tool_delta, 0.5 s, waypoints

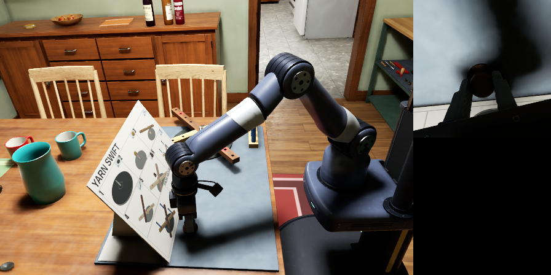R -90 689 631, 0 100 0, 9 0 -100, 30. Base. Camera 721, -3 54 84, 100 6 0

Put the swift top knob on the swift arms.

R500498473499500500470 B499500500
